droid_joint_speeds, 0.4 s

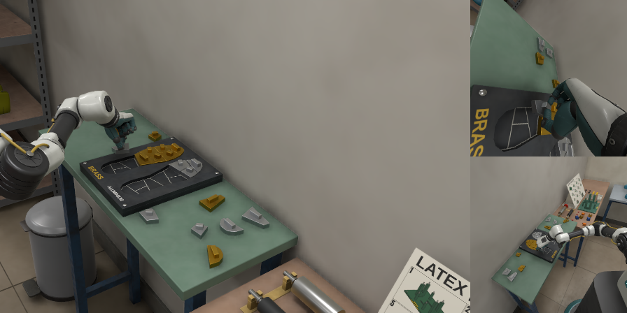R joints -10 59 114 42 -51 -6, 450 -438 71, 20 -28 -94, 90 43 6, 3, tips 18 33 107, 18 57 108, 6 45 63, -10 43 56, -22 42 51. Torso joints 458. Base. Camera -681 -1198 829, 81 29 -50, 37 -92 7

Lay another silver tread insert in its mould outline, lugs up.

[0.31, -0.38, -0.26, -0.81, -0.59, 0.81, 1.00, 0.000, 0.000, 0.000, 0.000, 0.000, 0.000, 0.000, 0.000, 0.000, 0.000, 0.000, 0.000, 0.000, 0.000, 0.000, 0.000, 0.000, 0.000, 0.000]
